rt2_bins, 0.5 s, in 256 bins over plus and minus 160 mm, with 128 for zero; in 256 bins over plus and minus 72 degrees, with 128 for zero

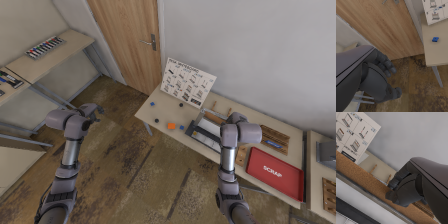R 457 -344 282, 7 0 -100, 87 -49 6, 0, tips 15 40 124, 21 53 126, 5 53 124, -12 43 56, -28 40 51. L 501 401 286, 1 0 -100, -100 0 -1, 33, tips 15 -22 124, 23 -71 126, 5 -71 126, -11 -40 66, -27 -38 59. Base. Head 0 63. Camera 223 0 885, 45 0 -89, 0 -100 0

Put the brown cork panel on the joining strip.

0 128 128 117 128 128 128 255 128 128 128 128 128 128 128 128 128 128 128 128 128 128 128 128 128 128 128 128 128 166 128 128 128 128 128 128 128 128 128 128 128 128 128 128 128 128 128 128 128 128
